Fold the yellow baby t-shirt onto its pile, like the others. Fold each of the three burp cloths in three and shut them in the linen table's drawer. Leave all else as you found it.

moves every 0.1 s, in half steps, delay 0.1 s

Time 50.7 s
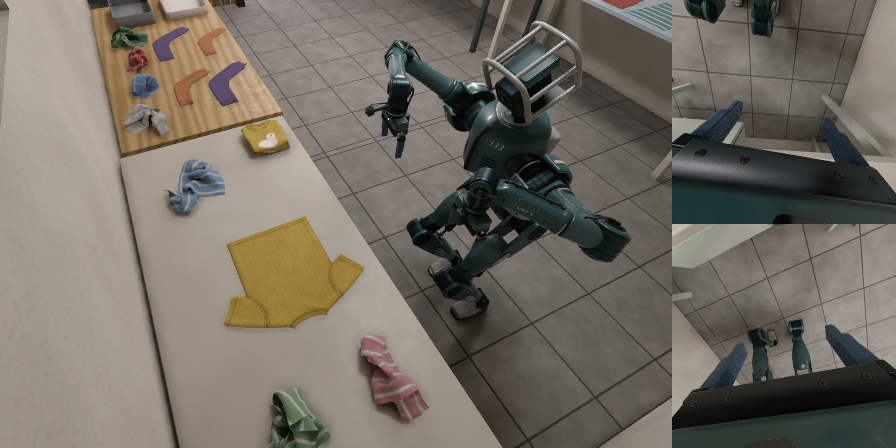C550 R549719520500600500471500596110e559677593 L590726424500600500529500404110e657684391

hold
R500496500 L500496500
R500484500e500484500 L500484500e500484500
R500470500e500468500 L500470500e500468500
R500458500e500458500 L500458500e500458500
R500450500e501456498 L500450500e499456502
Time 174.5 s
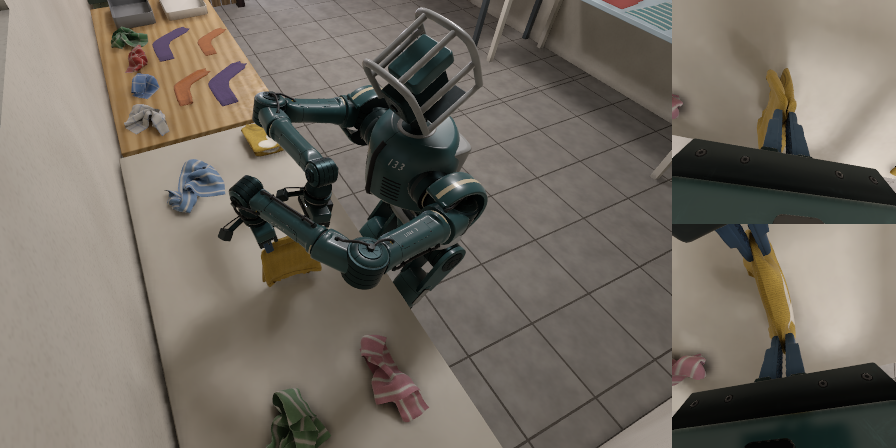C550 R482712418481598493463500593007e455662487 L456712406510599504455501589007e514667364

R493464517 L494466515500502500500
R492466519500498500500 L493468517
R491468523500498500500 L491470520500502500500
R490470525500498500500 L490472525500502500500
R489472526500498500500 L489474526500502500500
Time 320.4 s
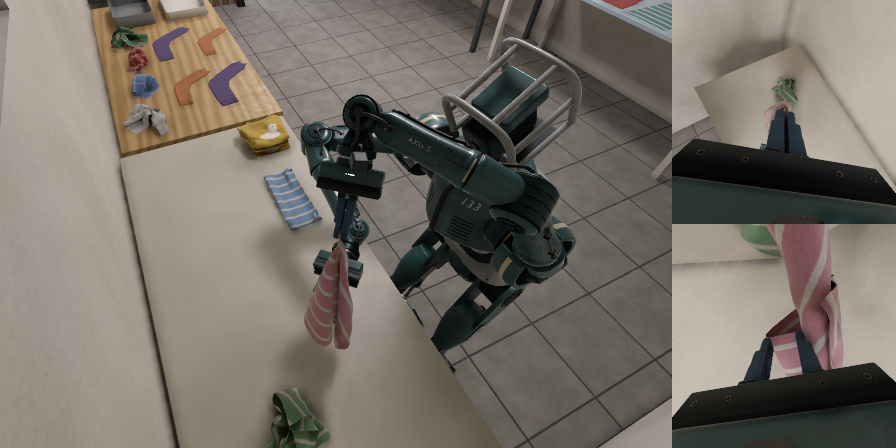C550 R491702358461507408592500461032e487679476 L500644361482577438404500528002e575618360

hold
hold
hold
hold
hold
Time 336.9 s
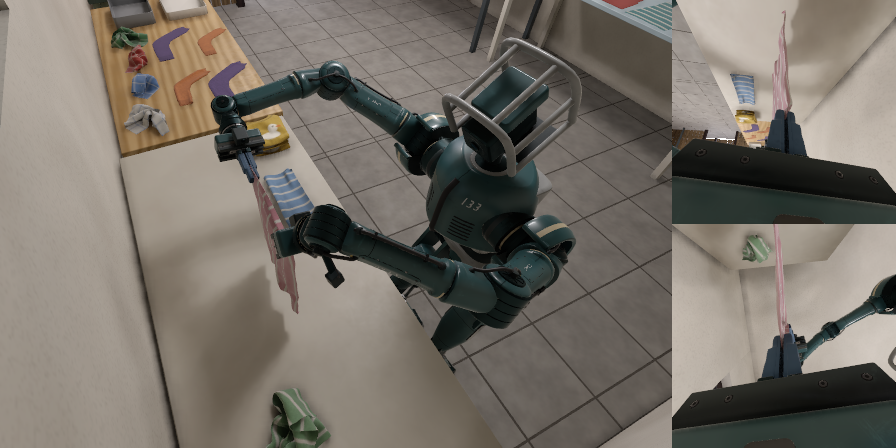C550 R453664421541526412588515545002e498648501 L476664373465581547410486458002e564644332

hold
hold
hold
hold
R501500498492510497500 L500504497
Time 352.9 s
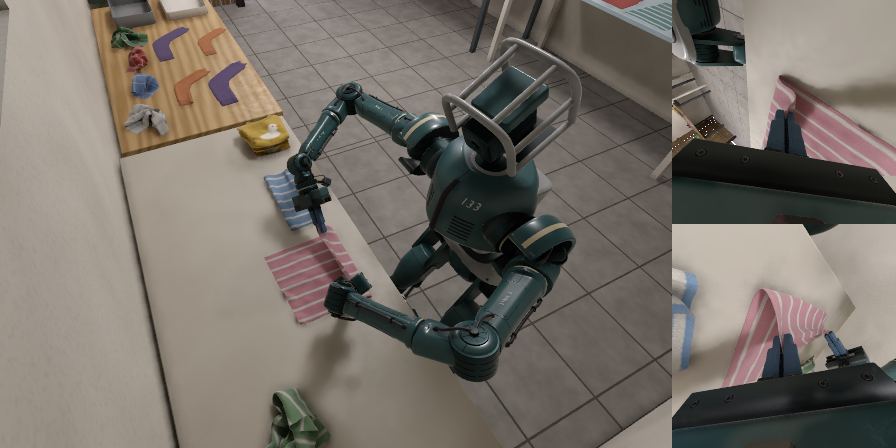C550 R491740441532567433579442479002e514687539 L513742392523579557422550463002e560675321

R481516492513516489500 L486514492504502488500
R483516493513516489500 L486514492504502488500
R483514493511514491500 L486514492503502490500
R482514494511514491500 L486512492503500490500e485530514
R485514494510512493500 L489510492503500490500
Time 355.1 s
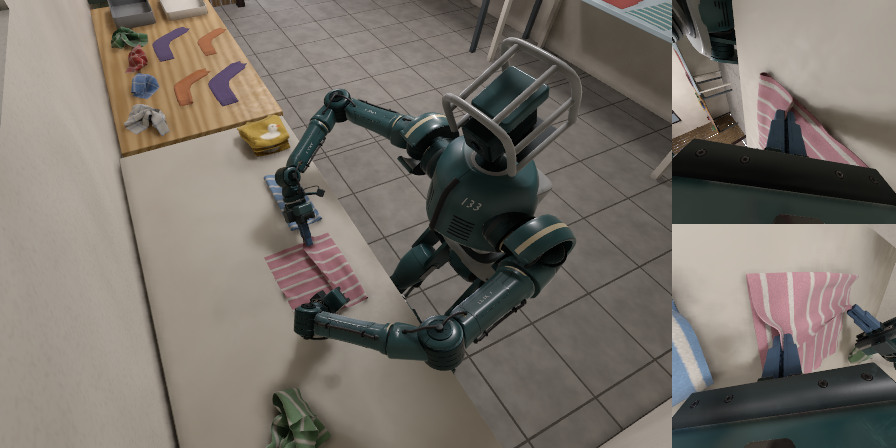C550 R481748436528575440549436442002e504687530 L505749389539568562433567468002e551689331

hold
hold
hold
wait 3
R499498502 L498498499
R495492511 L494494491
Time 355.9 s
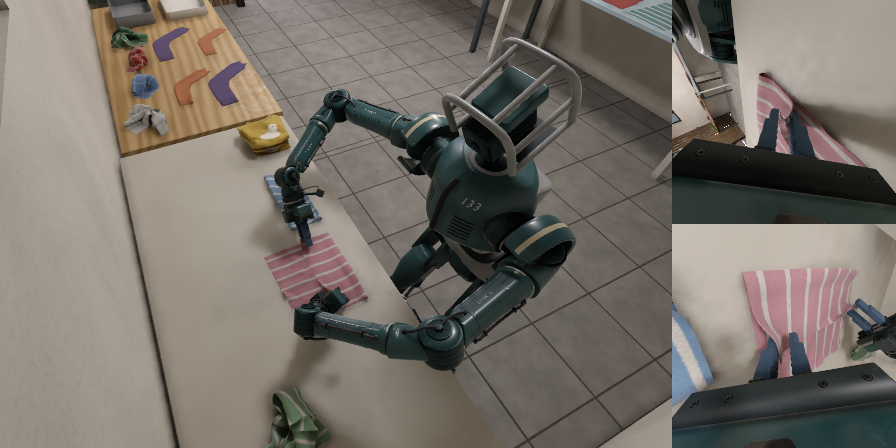C550 R480748436527575440548436440016e504687530 L505750389539568562433567468016e551689331

R490482517 L487488481
R488476521 L484484474e498500503
R484474518 L484480474497500500500e499506502
R487474511502496504500 L484480474492498504500
R490474503506492509503 L485480477488498506503
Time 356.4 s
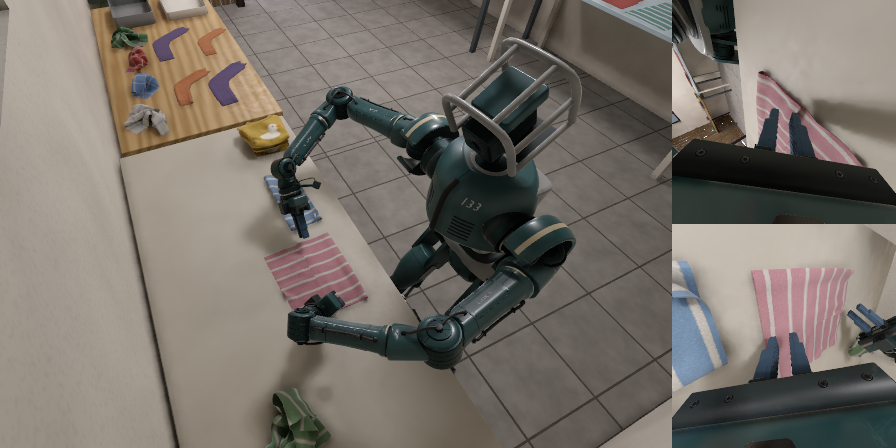C550 R477743440527576440548436440016e506685532 L501746383538569561433566467016e551689332

R492474497507488510500 L485476477485498507500
R488474496507488510500 L486478478483498507500
R486476495506488512500 L487478481483496507500
R485476494508490513503 L487478484484496508503
R485478494508490513500 L489478485484496508500
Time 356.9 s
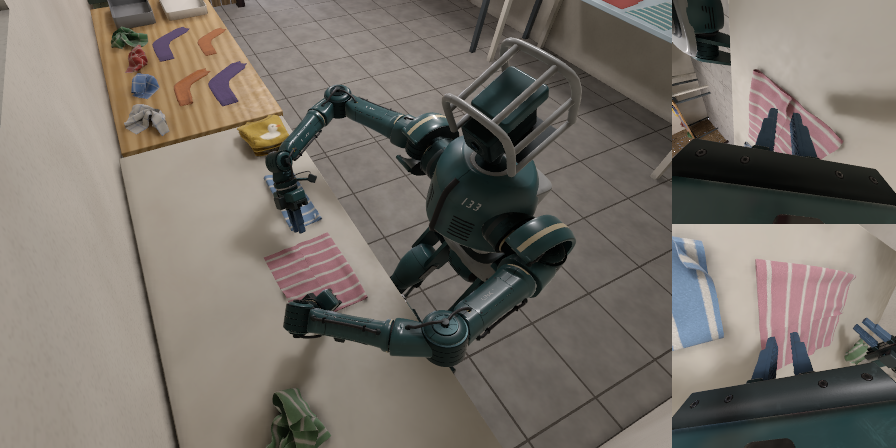C550 R474736440525582448561445442022e504683529 L497740377532580552430556456022e551683331

R483480493506490512500 L490480486484498508500
R483484493506490509500 L493480490485498507500
R483488493506492509500 L495484494487498505500
R486490492504492508500e488488482 L498486496489498505500
R489492495504494505500e492488487 L500490497489498505500
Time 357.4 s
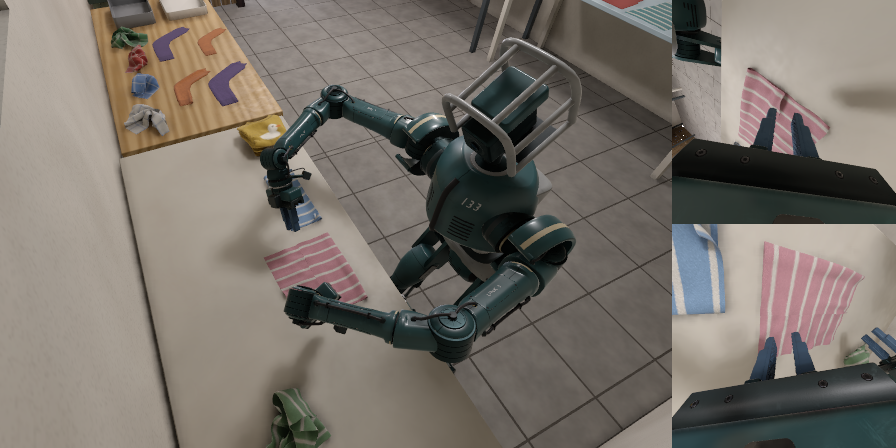C550 R469732438521587455570455445022e501680525 L495734375525588541427545448022e552676330

R493496495502496504500e496490492 L500494500
Re498496496
hold
L500498500
R500500500500500500503 L500500500500500500503
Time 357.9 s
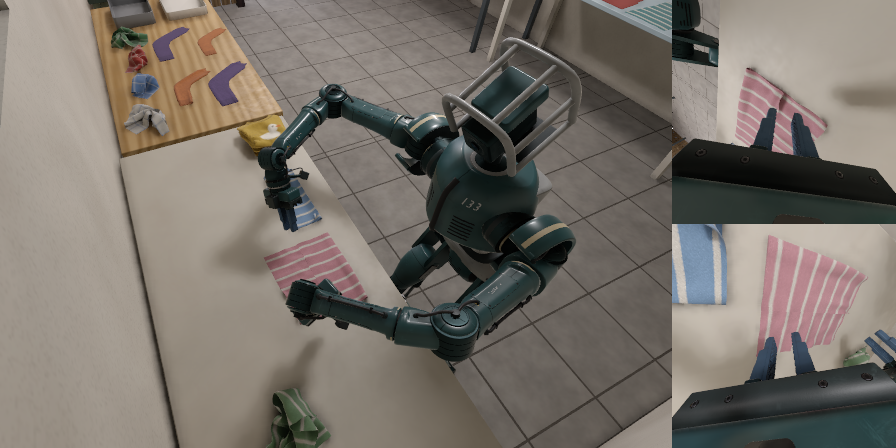C550 R468731437520588457573457446022e499678523 L495733374523590538427542446022e553673330

R497500498502498501500 L496500499499498502500
R491502496505496503500 L490500500496494502500
R487502491508496503500 L486500500493492503500
R487502491508494503505 L484502501492490501500
R484502491509494504500 L484502501492490501500
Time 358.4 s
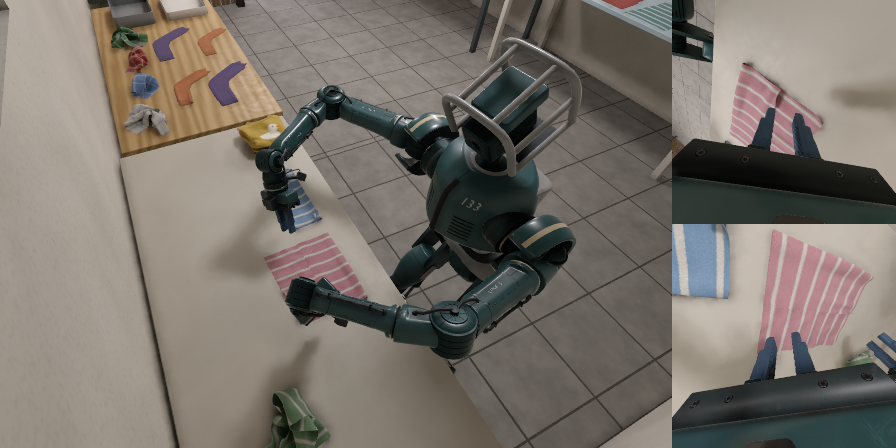C550 R466731436519590461575461447024e498677520 L493733374520591536429538441025e552673330

R484504491509494504500 L483504500492490504503e495484511
R484506488509492504500 L483506500490488503500e495488511
R483508490509492504500 L483504500490488503500e495490511
R483508490511492505500 L483506500489488505500e497494508
R483510490511492508504 L483508500489486505503e497494508
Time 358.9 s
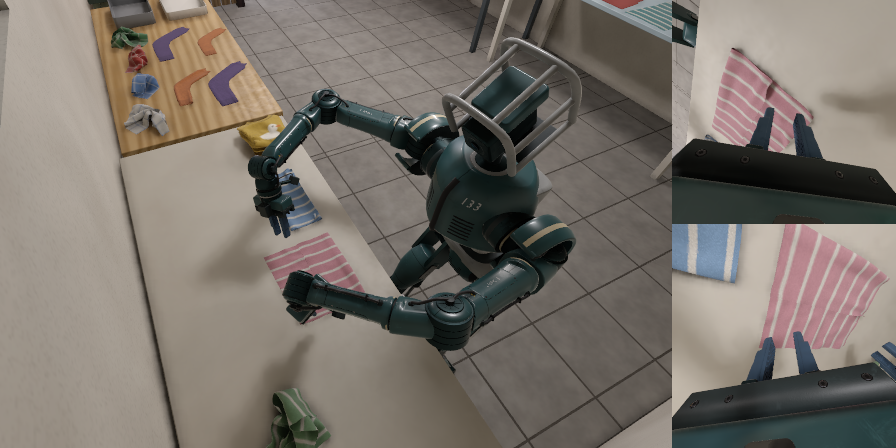C550 R462733433518594471580468449027e494676513 L488734374514595530435531431028e551670333

R482510487510490507500 L483510503490486503500
R483514490511490505504 L484510501488486504500
R484516491513492506500 L484510501488486504500
R484516491513492506500 L484512501489486505503
R484516491511492505500 L486514500489486505500
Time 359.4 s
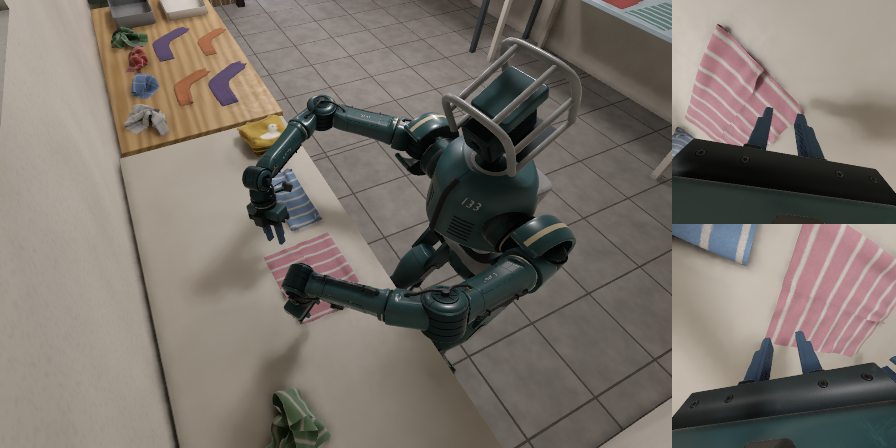C550 R457736431514597482586479453032e491675504 L484737375507598521443521420034e549669337

R484518491511492505503 L487514501489486505500
R486518492511490505500 L489514502489488505500
R487516494511492505500 L492514501490488503500
R487518494508492506500 L492516501492488501500
R487518494507492507500 L492516501492488501500
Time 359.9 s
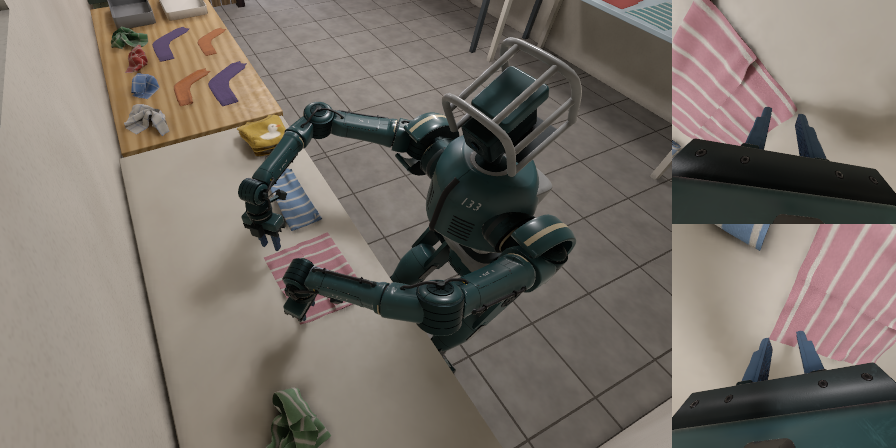C550 R453741429511599493590487458035e488676495 L481741375501599512453511412034e547668340

R489522495505494506500 L493522503493488500500
R492526494504496505500 L494526501494490498500
R492528497502496504500 L494526501494492498500
R494524498501496506500 L494522501494492498500e494504515
R498514499 L497514500e495502511
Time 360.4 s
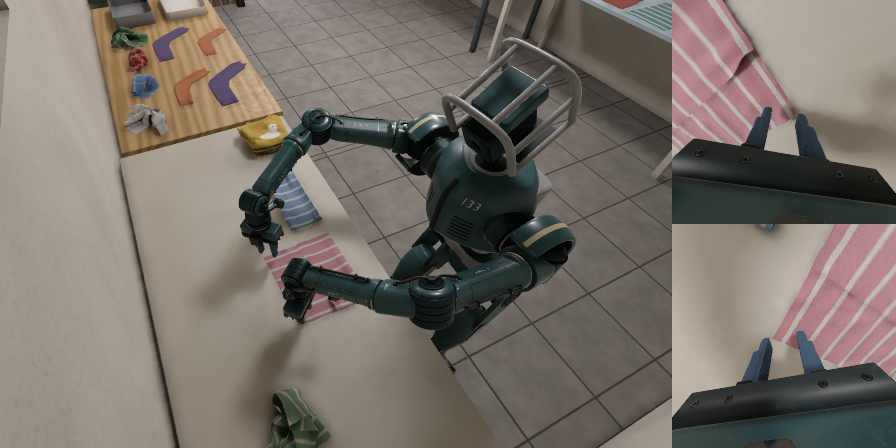C550 R450747427506600498593494463035e487678490 L479747376501600506461506408034e545670343

L500504500e497500505
hold
hold
R500500500 L500502500
R498508499 L500510500
R497516498 L500518497
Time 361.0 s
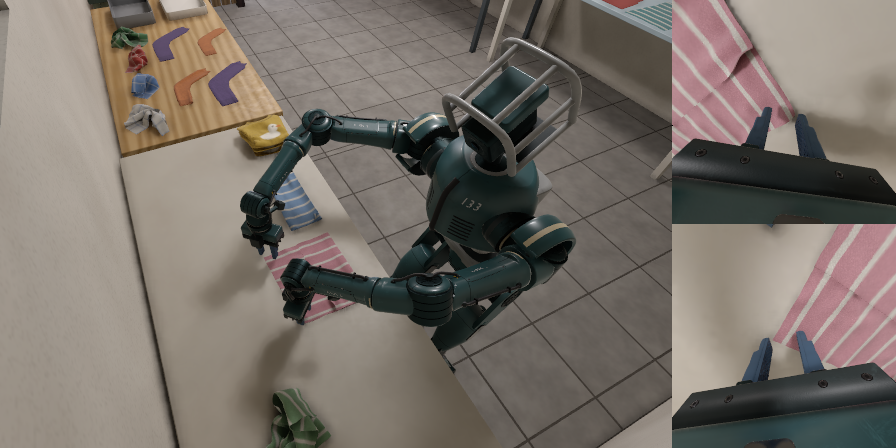C550 R450748427505600498593495463035e487678490 L479748376502600505463505407034e544670345

R497520498 L498522496
R497520498 L498522496
R498516499 L498516499
R500510500 L500510500
R500506500 L500506500
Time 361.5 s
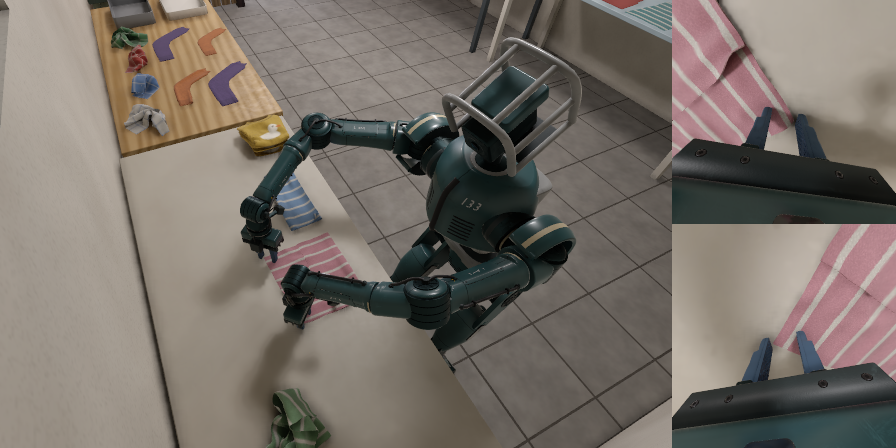C550 R450753427505600498593495463035e487681489 L478753375502600505463505407034e543674345

R500508500 L500506500
L498506499
L500508500500500500503
L500508500501500498503
hold
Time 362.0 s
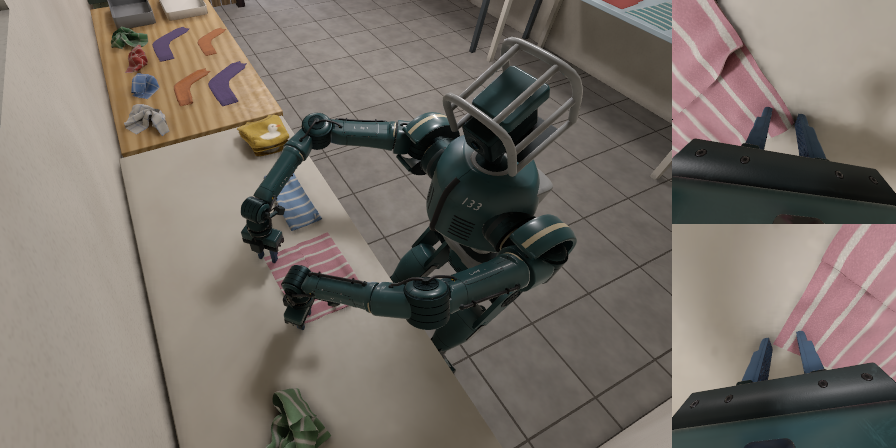C550 R450753427504600498593495463035e487681489 L479754375501600504463505407035e543674345

hold
R500508500501500498496 L498508499500500500495
hold
R507508497500500497494 L501506506503500500495
L503506507
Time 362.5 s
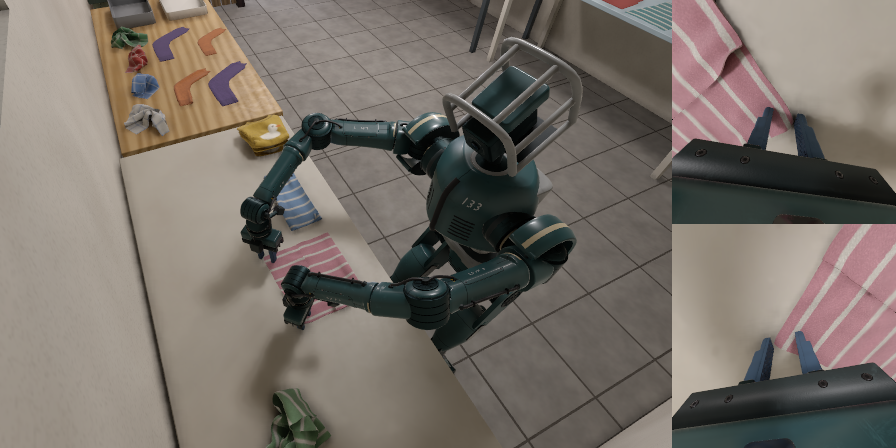C550 R449753427504600499593496463032e487681488 L478754375501600504463504407032e543674345

R510508497500500497494 L505506511503500500494
R511508495 L505508511
R507506497498500499495 L503508510501500498494
R507506497 L505506511
R503508500501500498495 L504508508501500498495
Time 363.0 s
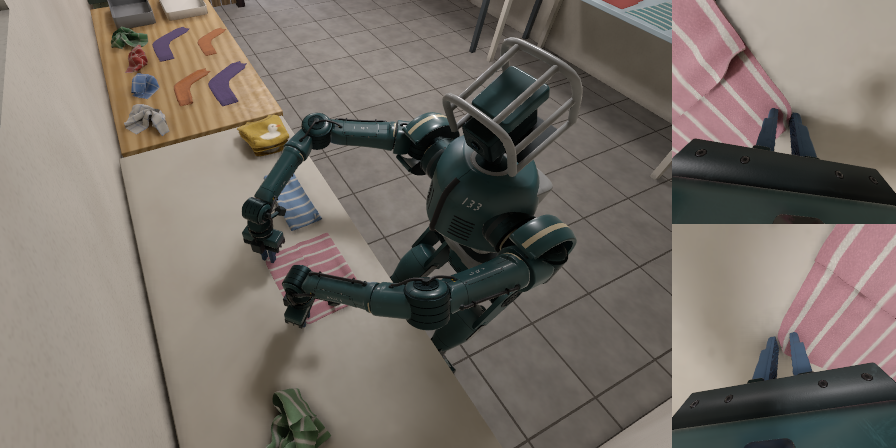C550 R451753426504600498593495463016e487681489 L479754376501600504463504407016e543674345

R506508499
R504508501500500500497 L500508503501500498497
R506508499 L502508504
R503508500501500498495 L502508504500500500495
R503508500 L502508504
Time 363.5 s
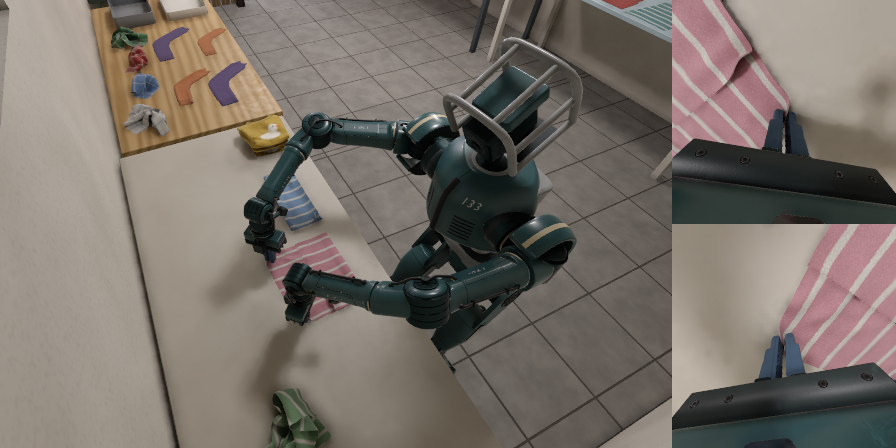C550 R452753426504600497593495463007e487681489 L479754377502600505463505407006e543674345

R503508500 L503508502
hold
L502508501
hold
R502508501500500500500 L502506501
hold
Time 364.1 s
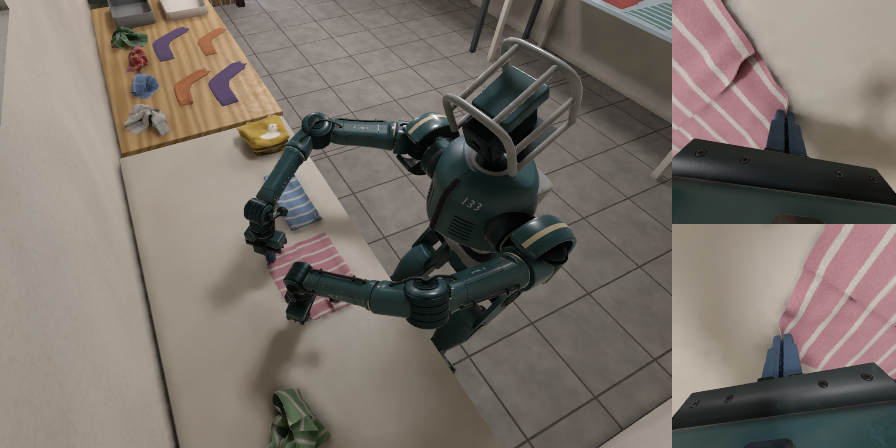C550 R452753425505600498593495463002e487681489 L480754378501600505463505407002e543674345

L502508501
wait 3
R504502501501496498500 L502504501501504498500
R506498502501494496500 L503500502502506497500
R507494505499494494500 L506494502504506498500
R507490505498494496500 L508490503504506498500
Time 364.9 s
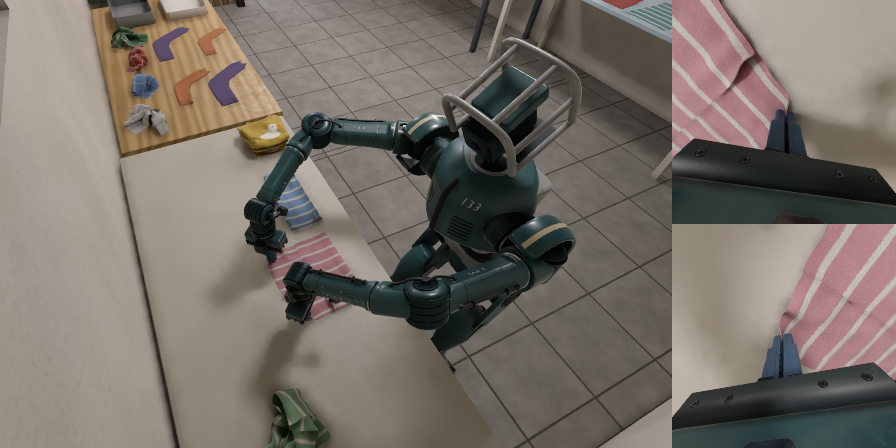C550 R453753426506600498594493465002e487681489 L480754378503600506461506408002e543674345

R508488503500492497500 L508488503504506498500
R508488503501492496500 L507488505504506498500
R508488503499492494500 L505488503504508498500
R508488506498490496500 L508486503504508498500
R510488507499490494500 L509486504505508496500
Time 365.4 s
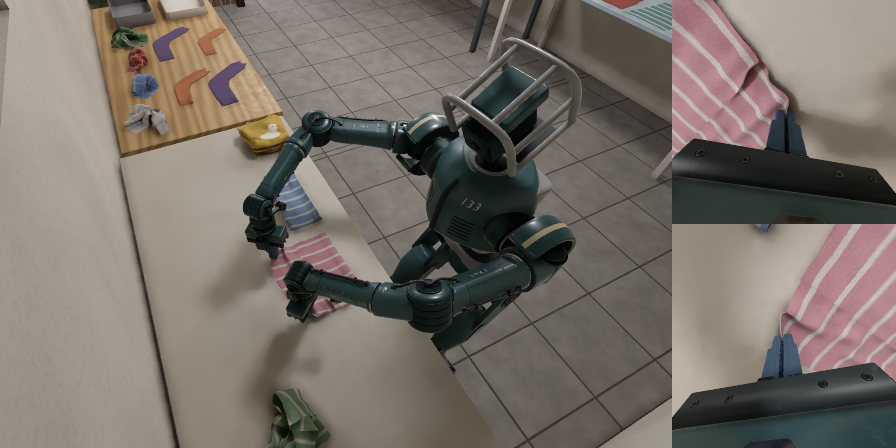C550 R455749427510599497595489472002e487680491 L482751379505599509455511411002e544673343

R511486505499490494500 L509486504505510496500
R509486504498486496500 L509488504504512498500
R513488506498484499500 L510488503500514500500
R514486508500482500500 L512488504499518502500
R513486506502480501500 L513486506499520502500
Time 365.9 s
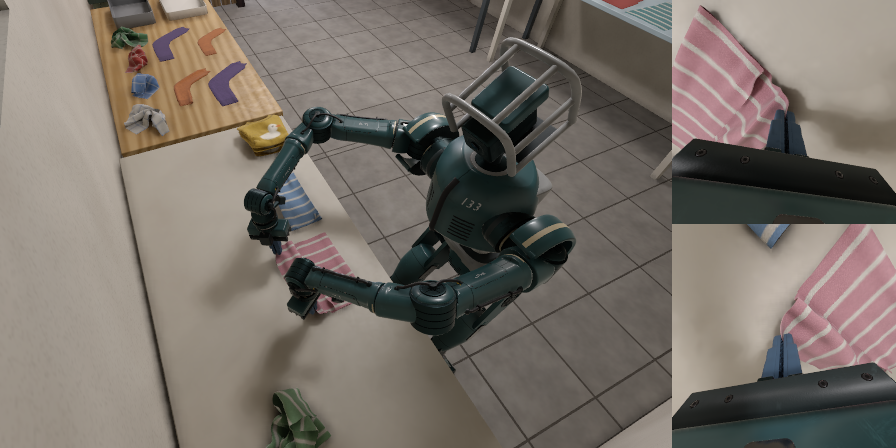C550 R458746428513599498598486484002e488679493 L485747380508599511446513417002e545672342

R514488508500480503500 L513486506499518502500
R516488509500480503500 L514488505497518500500e502484501
R516488509500478503500 L514488505497520500500e503486500
R516488509500478503500 L514490508499522502500e504486498
R516490509499478504500 L515490506497522505500
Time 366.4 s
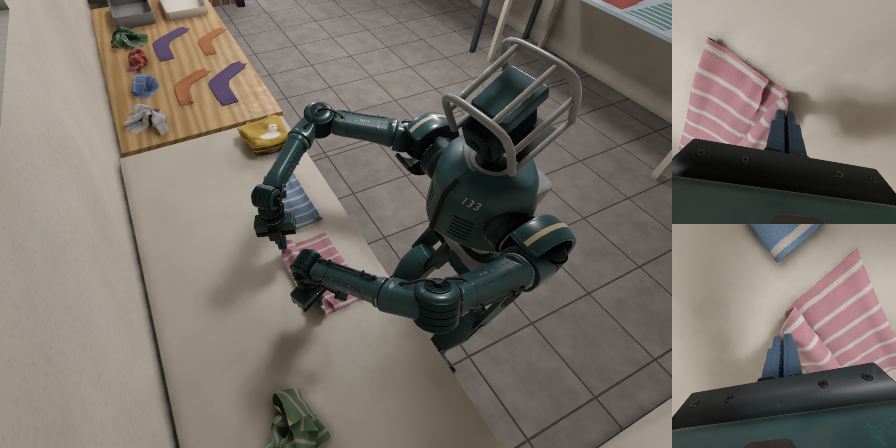C550 R462742431511599501599489504002e489676496 L488743381508599508431511428002e546669341

R516492509499476509500 L515492506494522508500
R519492508496476512500 L515492506492522511500
R519490508495476514500 L515492506491522513500
R517492510494476515500 L517492507491522513500
R517494510496474517500 L517492507491522513500
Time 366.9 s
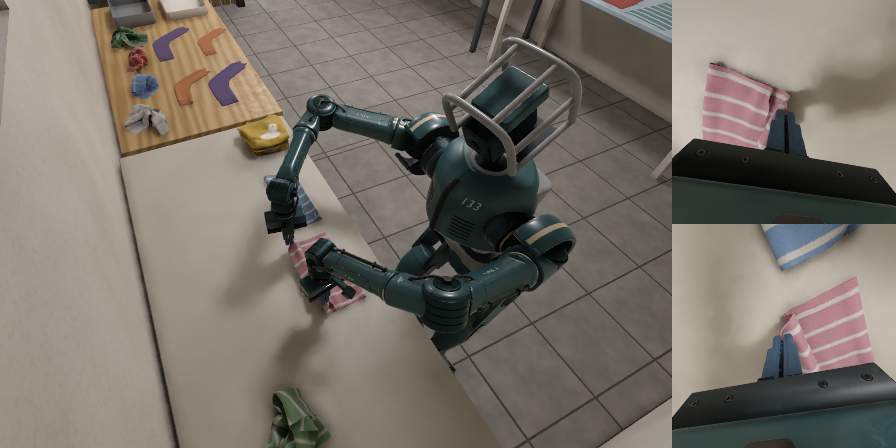C550 R467740433501600499597500526002e490675503 L492741383500600501417500444002e549663339

R519494511497474515500 L517496507491522513500
R519496508495476514500 L515496506491524513500
R517498510492476514500 L515498506492524514500
R519500511490476517500 L515500506493524517500e515476493
R519502511488476516500 L518504506493524520500
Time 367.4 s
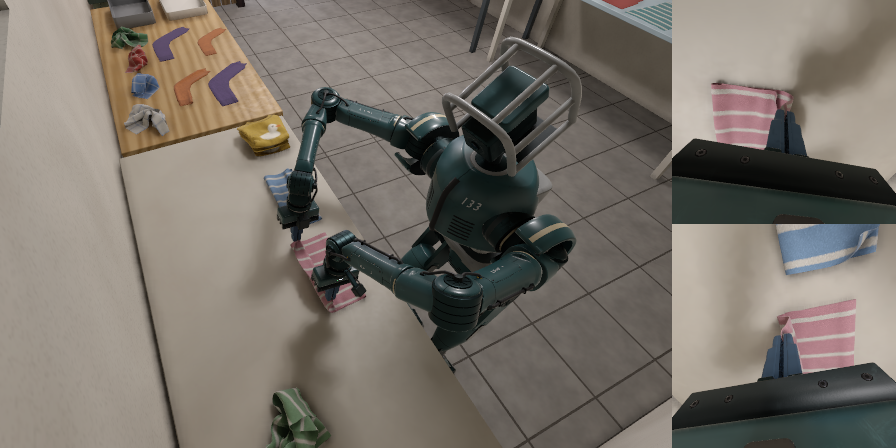C550 R472739436487599492587515547002e494674511 L497740385485599495408484463002e552658337

R517506510488476516500 L515504506495524521500
R517508510488476516500 L515508506496522519500
R517508510486476517500 L515508506496522519500
R517508510487476515500 L515508506495524521500
R517508510487476515500 L514508508495524521500
